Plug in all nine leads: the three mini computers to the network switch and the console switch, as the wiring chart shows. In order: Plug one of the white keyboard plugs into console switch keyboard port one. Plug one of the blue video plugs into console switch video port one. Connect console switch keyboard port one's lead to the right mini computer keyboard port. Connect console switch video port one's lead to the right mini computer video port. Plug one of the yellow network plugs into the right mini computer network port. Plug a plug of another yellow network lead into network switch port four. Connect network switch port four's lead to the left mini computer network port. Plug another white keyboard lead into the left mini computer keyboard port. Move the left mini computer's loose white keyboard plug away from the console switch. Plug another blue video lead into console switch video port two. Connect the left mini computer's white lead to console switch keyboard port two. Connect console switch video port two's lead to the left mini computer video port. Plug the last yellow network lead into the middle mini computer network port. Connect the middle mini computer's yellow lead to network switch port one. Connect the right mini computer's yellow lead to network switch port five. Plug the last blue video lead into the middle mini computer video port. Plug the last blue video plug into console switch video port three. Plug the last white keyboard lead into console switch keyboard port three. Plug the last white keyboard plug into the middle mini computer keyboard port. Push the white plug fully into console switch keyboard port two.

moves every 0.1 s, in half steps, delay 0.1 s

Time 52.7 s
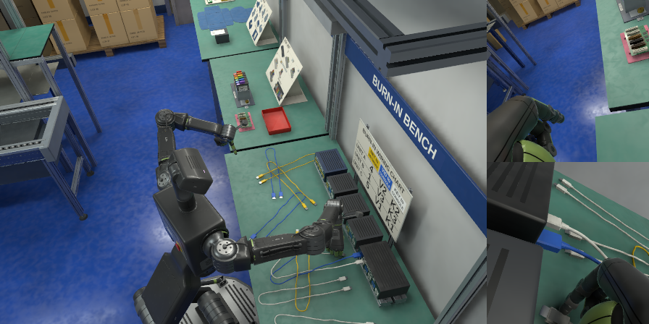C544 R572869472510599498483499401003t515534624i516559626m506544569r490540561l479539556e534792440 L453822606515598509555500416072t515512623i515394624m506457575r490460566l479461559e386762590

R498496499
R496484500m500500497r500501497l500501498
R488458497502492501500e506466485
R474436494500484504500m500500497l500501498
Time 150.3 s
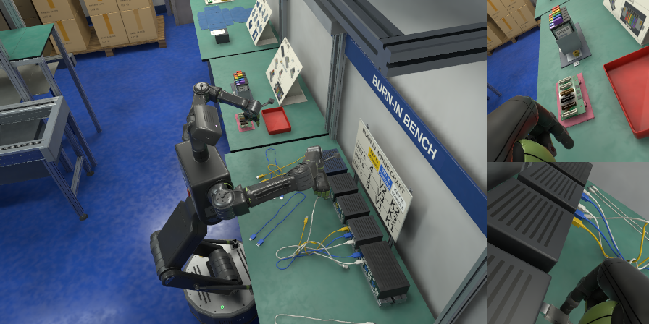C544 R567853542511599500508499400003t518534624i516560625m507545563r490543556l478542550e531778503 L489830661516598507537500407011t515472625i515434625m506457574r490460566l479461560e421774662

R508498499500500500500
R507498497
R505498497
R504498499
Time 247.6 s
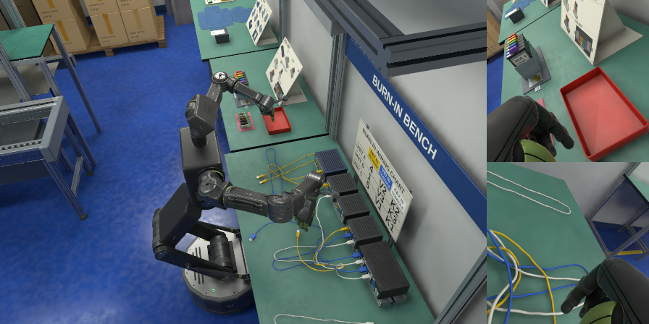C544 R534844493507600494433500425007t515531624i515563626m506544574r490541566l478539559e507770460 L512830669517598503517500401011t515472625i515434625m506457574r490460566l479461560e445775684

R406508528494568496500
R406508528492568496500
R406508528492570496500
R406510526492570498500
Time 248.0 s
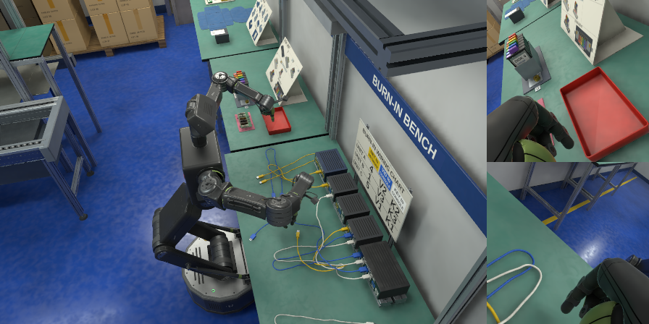C544 R517846498506599486408500461007t515531624i515563626m506544574r490541566l478539559e506771457 L512830669517598503517500401011t515472625i515434625m506457574r490460566l479461560e445775684

R406510526492570500500
R406508528492570500500e478506470
R408508528492570502500e474514464
R412512526492570504500e468532454
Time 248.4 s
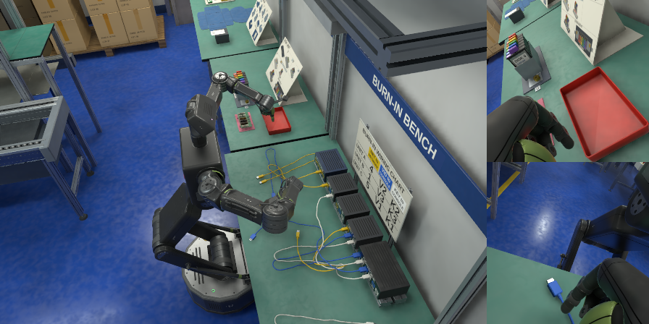C544 R497848504498597478401501512007t515531624i515563626m506544574r490541566l478539559e502772452 L512830669517598503517500401011t515472625i515434625m506457574r490460566l479461560e445775684

R432530518492568504500
R458544510494562504500
R480542504496546502500e474540472
R492532500498528502500e482536482
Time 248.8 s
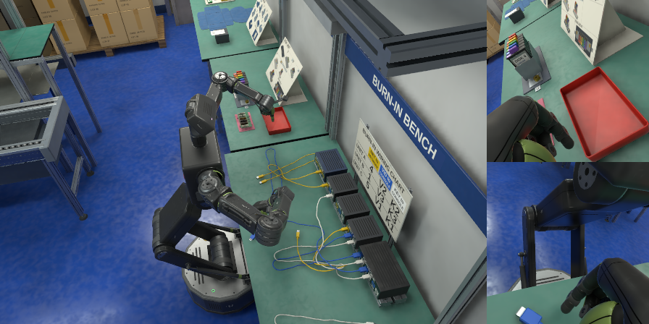C544 R484856507483596476418500558007t515531624i515563626m506544574r490541566l478539559e494781442 L512830669517598503517500401011t515472625i515434625m506457574r490460566l479461560e445775684

R498516500
R500504500500504500500
hold
hold
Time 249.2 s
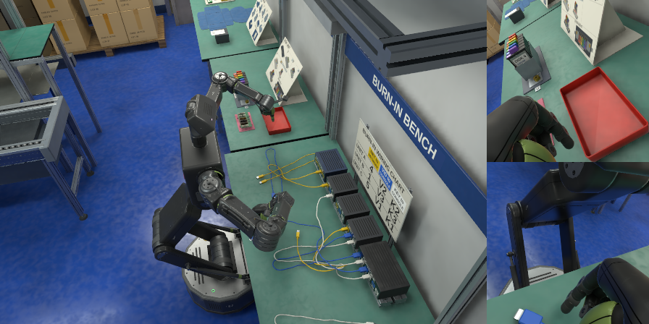C544 R484858507481595477422500563007t515531624i515563626m506544574r490541566l478539559e493784441 L512830669517598503517500401011t515472625i515434625m506457574r490460566l479461560e445775684

R492504494t500494500i499506500
R486512488t500492500i499508500
R478522478i500507500
R474530472
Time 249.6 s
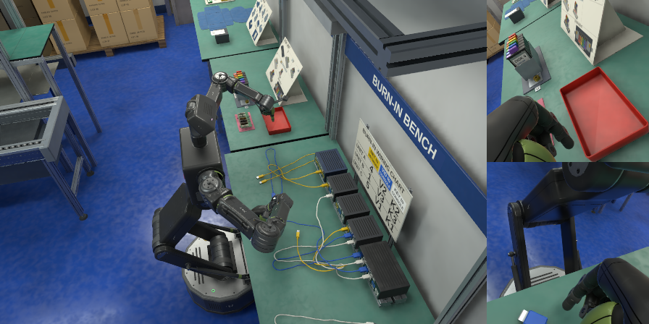C544 R482860506481595477422500563016t515525624i515568626m506544574r490541566l478539559e492784440 L512830669517598503517500401011t515472625i515434625m506457574r490460566l479461560e445775684

R478530478i500501500e478522482 Le500498500
R488524488e488520490
R496520494e496514496
R498518498e502510502
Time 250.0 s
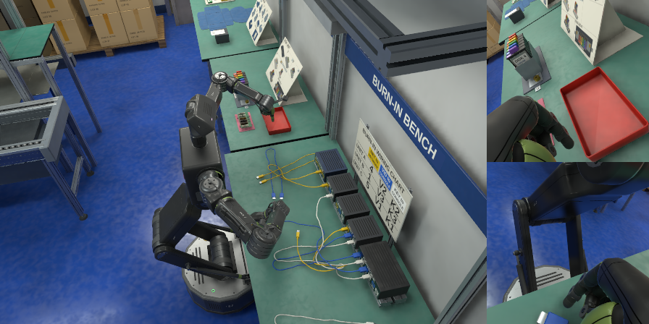C544 R478867501481595477422500563019t515523624i515570626m506544574r490541566l478539559e488789437 L512829669517598503517500401011t515472625i515434625m506457574r490460566l479461560e445774684

R498512500e504502502
R498506500e502504502
Re500504500
hold
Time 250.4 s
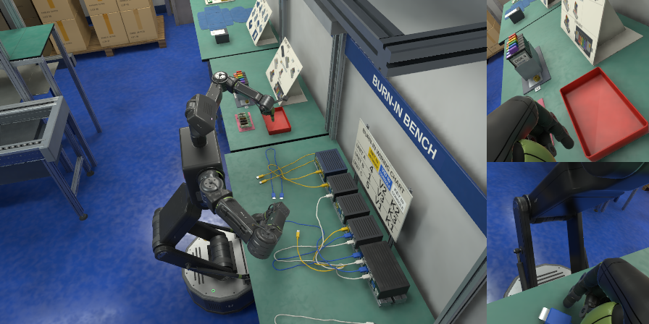C544 R478869502481595477422500563019t515523624i515570626m506544574r490541566l478539559e489790437 L512830669517598503517500401011t515472625i515434625m506457574r490460566l479461560e445775684

hold
hold
Rt500505500i500494500
R498502500
Ri500494500
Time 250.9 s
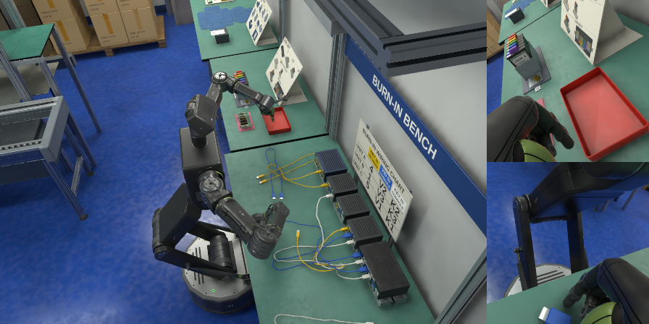C544 R478869502482595477422500563018t515524625i515568626m506544574r490541566l478539559e489790437 L512830669517598503517500401011t515472625i515434625m506457574r490460566l479461560e445775684

Rt499506500i500494500
R498502498502500500500t499506500i500494500
Rt499507500i501493500
Rt499508499i501493500
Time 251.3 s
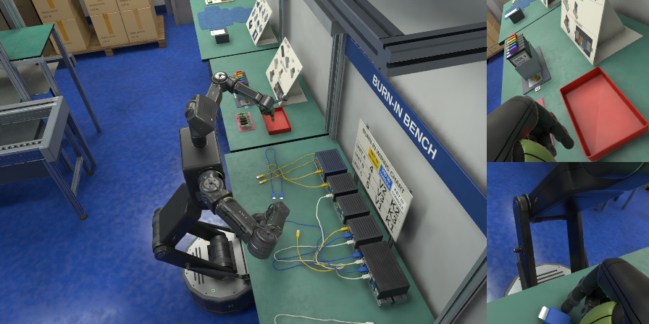C544 R479869502482596477422501563012t516525625i515561626m506544574r490541566l478539559e488790437 L512830669517598503517500401011t515472625i515434625m506457574r490460566l479461560e445775684

R496504500t499509499i501493500
Rt499507498i500496498
Rt499513497i501491497m500500499r500500499l501500499
Rt500519494i502487494m500500497r500500497l501500497
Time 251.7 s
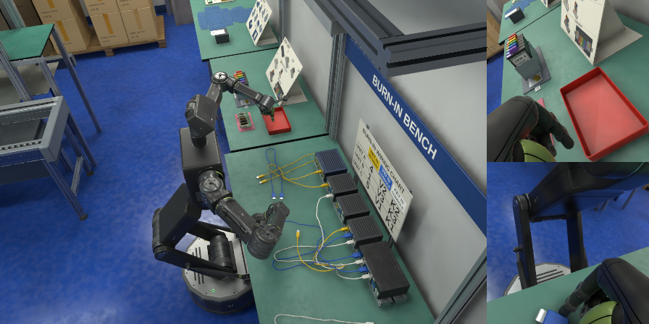C544 R479868502482596477422501563010t516526626i516557627m506544574r490541566l478539559e489790437 L512830669517598503517500401011t515472625i515434625m506457574r490460566l479461560e445775684

Rt500520494i503486494
Ri503486494m500500497r500500497
Rm500500497r500500497l501500498
Rt500519495m500500497l501501498
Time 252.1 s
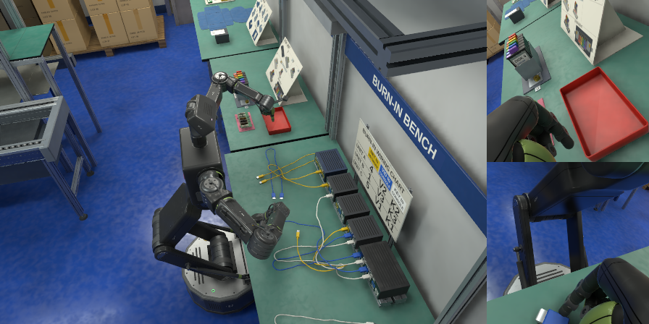C544 R479869502482596477422501563008t516527625i517557625m506544571r490540562l479539556e489790437 L512830669517598503517500401011t515472625i515434625m506457574r490460566l479461560e445775684

Rm500500497r500500497l500501498
Rm500500497r500500497l500500498
hold
Rm500500497r500501497l500501498
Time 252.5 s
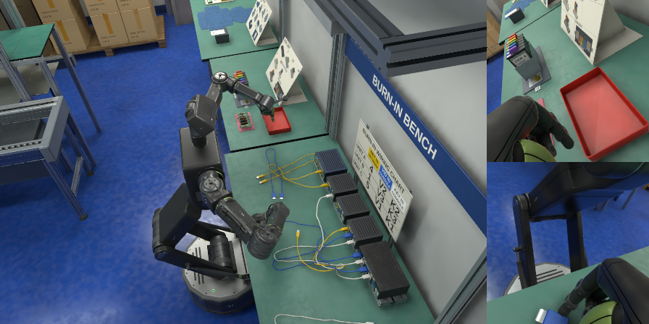C544 R479869502482596477422501563009t516527625i517557625m507544567r490540559l479540553e489790437 L512830669517598503517500401011t515472625i515434625m506457574r490460566l479461560e445775684

hold
Ri501486495m500500497
Rm500501498r499501499l500501499
hold
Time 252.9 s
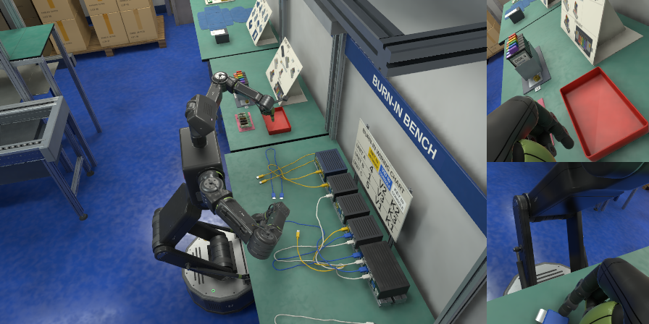C544 R479869502482596477422501563009t516527625i516557625m507544563r490541557l478541552e489790437 L512830669517598503517500401011t515472625i515434625m506457574r490460566l479461560e445775684

hold
R496498500t502526492i504480492r500501499
R496490500t502527491i504478490
R496476500t502523493i503479491
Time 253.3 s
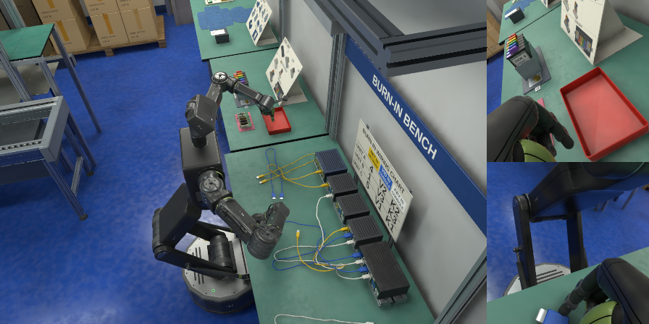C544 R479868502482596477422500563007t515529625i519558626m507545563r490542556l478542551e488790437 L512830669517598503517500401011t515472625i515434625m506457574r490460566l479461560e445775684

R498462500t502515496i499485494
R498442500t503513497i501488496
R498430500t502513497
R498440500t501515496i502486495
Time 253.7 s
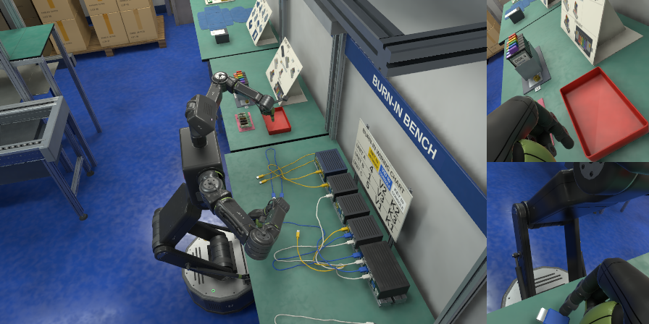C544 R478859502482596477422500563008t516528625i516558626m507545563r490543556l478542551e486787435 L512830669517598503517500401011t515472625i515434625m506457574r490460566l479461560e445775684

R498462500t501517495i502484494
R500482500t501514496i502486495
R500494498t501513497i502487496
hold
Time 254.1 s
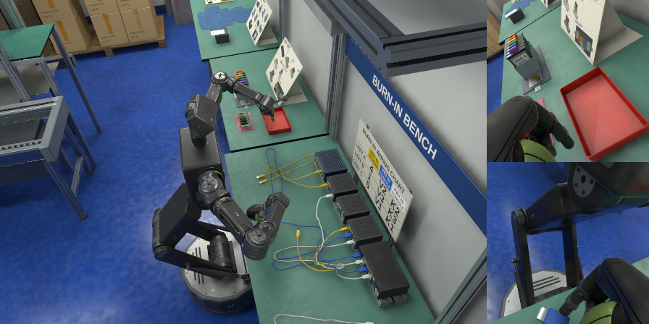C544 R478852502482596477422500563008t516529625i516558626m507545563r490543556l478542551e484785434 L511830669517598503517500401011t515472625i515434625m506457574r490460566l479461560e445775684

R498498500
R500498502500498500500
R508498506500490500500e524492518
R520498514500480500500e546488536
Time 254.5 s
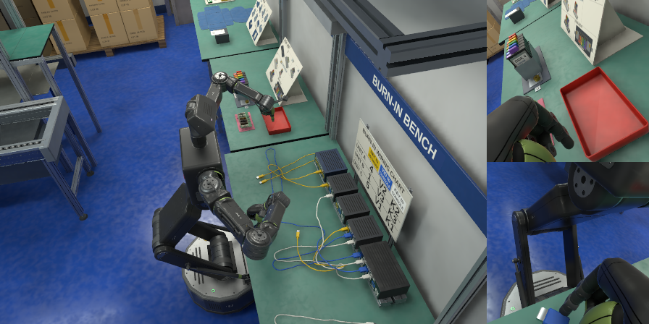C544 R479852502482596477421500561008t516529625i516558626m507545563r490543556l478542551e484785434 L511829669517598503517500401011t515472625i515434625m506457574r490460566l479461560e445775684

R538498528500462500500e574486560
R554496538500444500500e592486586
R564494544500434500500
R566496546502432500500
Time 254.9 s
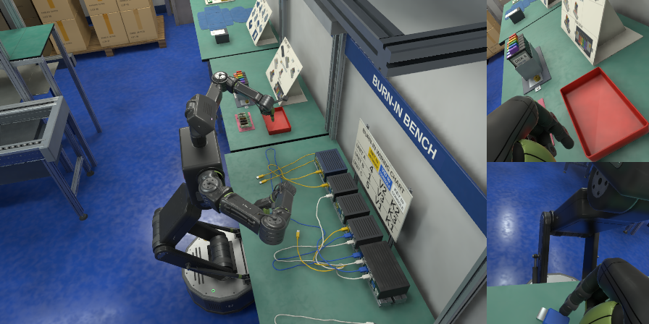C544 R489851508490596472405500532008t516529625i516558626m507545563r490543556l478542551e499782447 L512829669517598503517500401011t515472625i515434625m506457574r490460566l479461560e445774684

R566496544502430500500
R566494542500430500500t501516496i503483494
R566494544500430500500t501514496i503485494
R566496544500432500500t501517495i503482493e530484594
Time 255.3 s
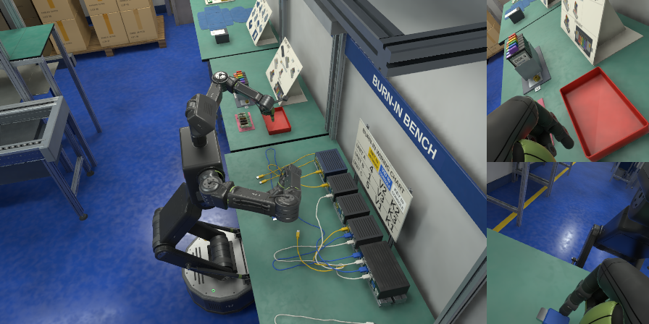C544 R505850518505596471402499480008t516529625i516558626m507545563r490543556l478542551e514781469 L511830669517598503517500401011t515472625i515434625m506457574r490460566l479461560e445774684

R568496542500432498500t501520494i503480492e520466592
R568494540500430498500t502522493i504479491e512458592
R568494540500430500500t502525492i505477490e504458580
R568494540502432500500t502527490i505475488e500474564
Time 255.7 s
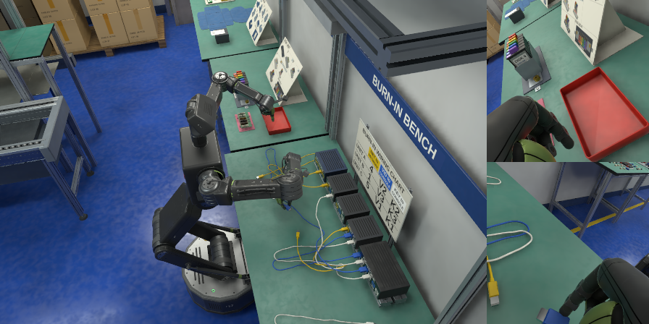C544 R520849528518596477425498434008t516529625i516558626m507545563r490543556l478542551e519775490 L512829670517598503517500401011t515472625i515434625m506457574r490460566l479461560e445774684

R568494540502430500500
R568494540500430500500t502526491
R570496540500430500500i505475489
R570496540500430500500
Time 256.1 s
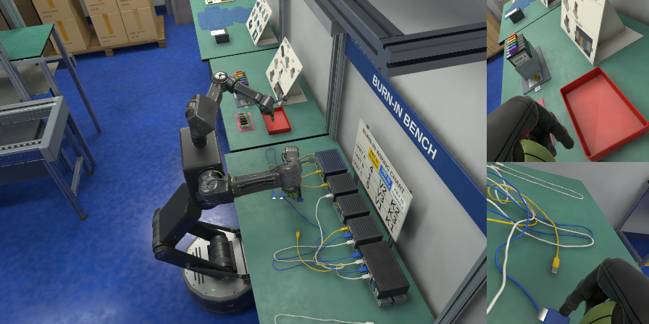C544 R536849538526596489468498405007t516529625i516558626m507545563r490543556l478542551e519772502 L511830669517598503517500401011t515472625i515434625m506457574r490460566l479461560e445775684

R570496538500430498500
R568500534502434498500
R558510524502458500500
R546518512502484500500
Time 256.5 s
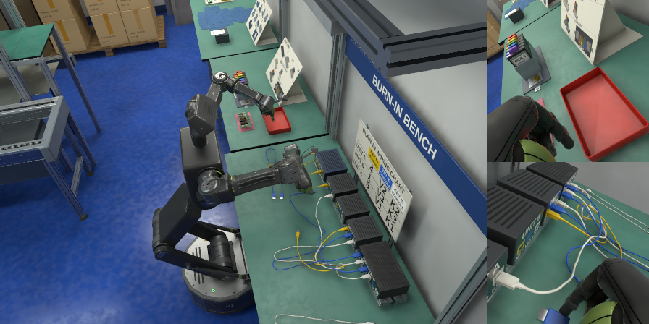C544 R552849547528596502518497402007t516529625i516558626m507545563r490543556l478542551e518771506 L511830669517598503517500401011t515472625i515434625m506457574r490460566l479461560e445775684

R530518506
R518512502t501522493i504478491
Rt501520494i504480492
R500500498500500498500t500513497i502486495m500500499r500501499l500500499
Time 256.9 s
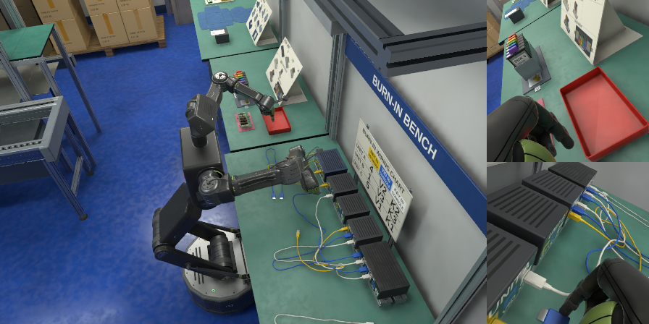C544 R557852549528596503519498402008t516529625i518558626m507545563r490543556l478542551e519773508 L512830670517598503517500401011t515472625i515434625m506457574r490460566l479461560e445775684

hold
Rt503513497
hold
hold
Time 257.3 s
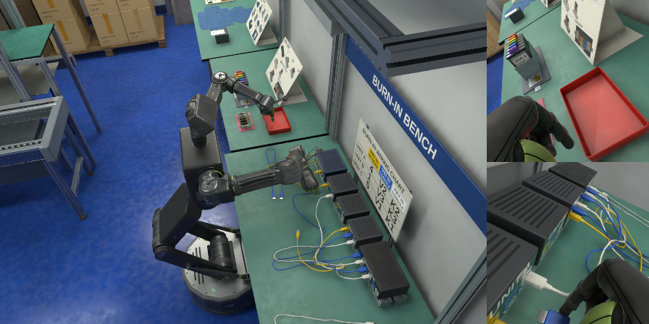C544 R557852549528596503519498402009t516528625i516558626m507545562r490543555l478542550e519773508 L511830670517598503517500401011t515472625i515434625m506457574r490460566l479461560e445775684

hold
hold
hold
R504498498502500500500
R514498498502498498500
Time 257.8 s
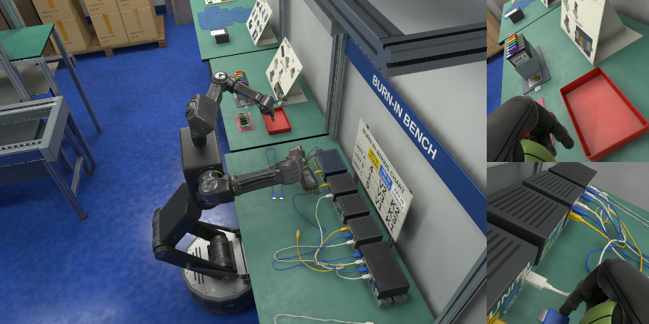C544 R557852549528596503519498402009t516528625i516558626m507545562r490543555l478542550e519773508 L511830669517598503517500401011t515472625i515434625m506457574r490460566l479461560e445775684

R524498498504496496500
R532498498506496496500
R530498500e502512494
R520498500502498498500e504520496
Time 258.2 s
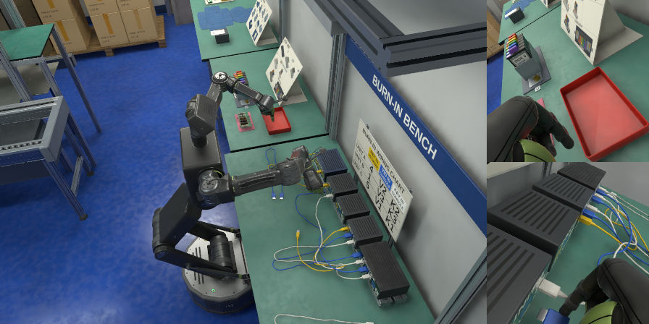C544 R564852549530595507521501402009t516528625i516558626m507545562r490543555l478542550e519775507 L512830669517598503517500401011t515472625i515434625m506457574r490460566l479461560e445775684

R512498500e504520498
R508498498e502514498
R506498500e500508500
R506498500
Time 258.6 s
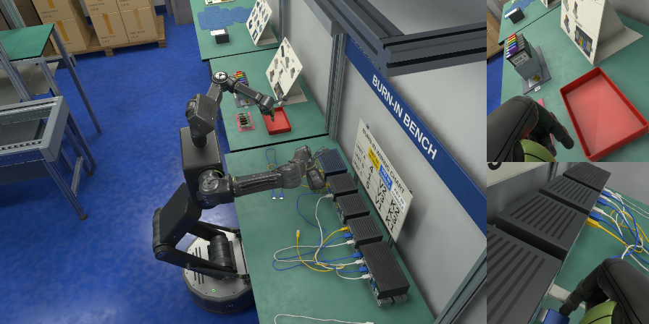C544 R566852549530595508522501402009t516528625i516558626m507545562r490543555l478542550e520777506 L512830669517598503517500401011t515472625i515434625m506457574r490460566l479461560e445774684

R504496500
hold
R502498498t502516495i503484494m500500501r500500501l500500501
Rt502519494i503482493
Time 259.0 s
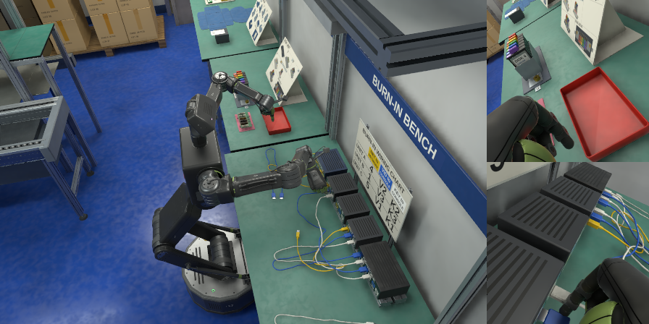C544 R567852550530595508522501402008t516528625i516558626m507545562r490543555l478542550e520778507 L511830669517598503517500401011t515472625i515434625m506457574r490460566l479461560e445775684

Rt502521494i504480492
Rt502523492i504477490l501500500
Rt504529489i505471486
R502498502t505535485i504464480
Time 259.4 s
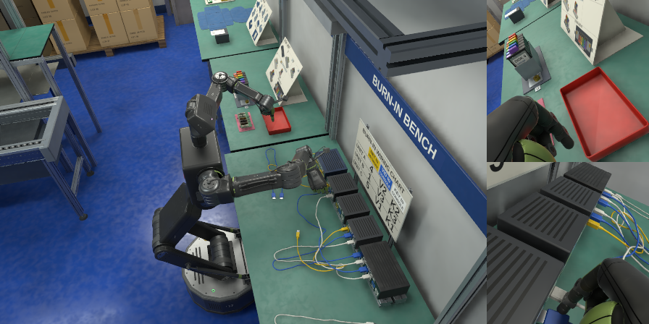C544 R567852549530595507522501402007t515530625i518558626m507545563r490543556l478542551e520778507 L511830669517598503517500401011t515472625i515434625m506457574r490460566l479461560e445775684

R502498502500502498500t506535485i505464479
R502498502
R504498502502504498500t507536484i508465480
R508498502502506498500
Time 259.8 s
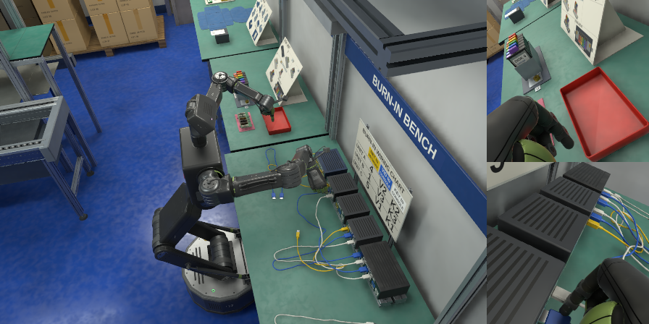C544 R568852550531595507520501402007t515530625i516558626m507545563r490543556l478542551e520778508 L511830669517598503517500401011t515472625i515434625m506457574r490460566l479461560e445775684

R510500502502506498500
R512500504500506496500
R512500504500506496500
R512500504502506496500
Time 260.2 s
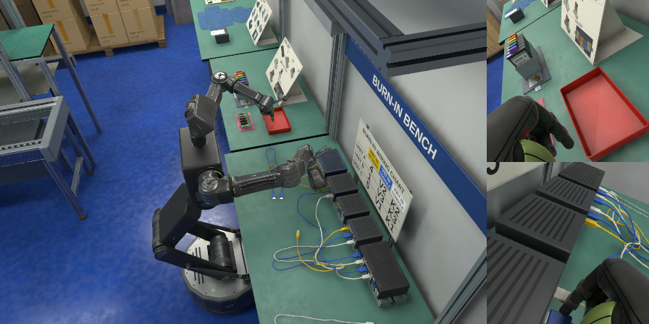C544 R568852550533594505515500401006t513531624i516559626m507545563r490543556l478542551e519779510 L511829669517598503517500401011t515472625i515434625m506457574r490460566l479461560e445775684

R512500504502506496500t510534485i508464480
R512500504502506496500
R512500504502506498500
hold
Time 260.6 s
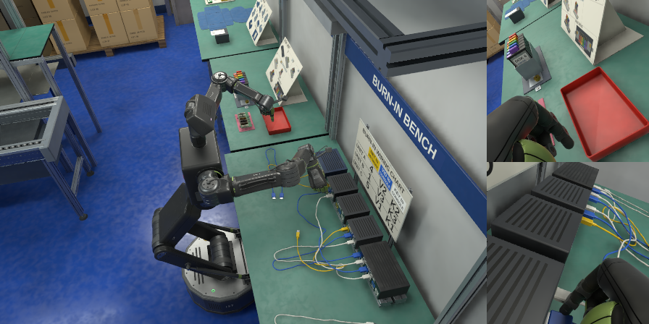C544 R569852550534594504511501401006t513531624i516559626m507545563r490543556l478542551e519780511 L511829669517598503517500401011t515472625i515434625m506457574r490460566l479461560e445775684

R510500502
hold
hold
hold
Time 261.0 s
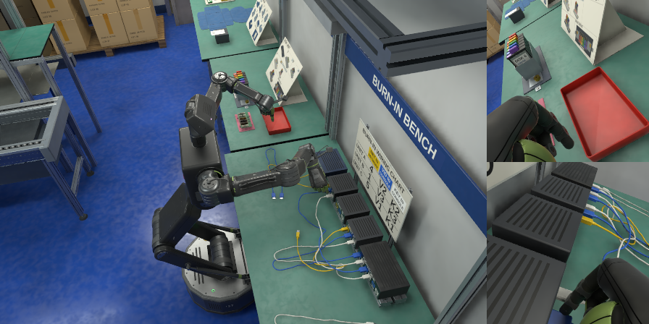C544 R569852551533594504510501401006t513531624i516559626m507545563r490543556l478542551e519781512 L511829669517598503517500401011t515472625i515434625m506457574r490460566l479461560e445775684

R506498498500494500500t508526490i505472487
R504498496500490500500t503509498i502490497
R504498496500488502500t500499500i500501500
R502498496500490502500t499497500i499503500
